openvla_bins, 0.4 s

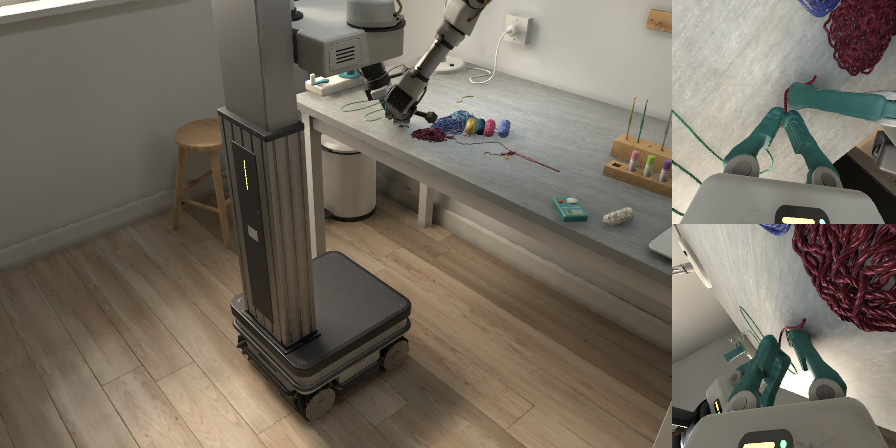R 188 -303 1720, 10 9 99, -4 100 -9, 13. L 162 -320 1740, 40 82 40, -27 53 -81, 0. Camera 1456, -3 -84 -54

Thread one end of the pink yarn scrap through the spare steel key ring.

127 130 124 128 128 128 46 128 128 128 128 128 128 0
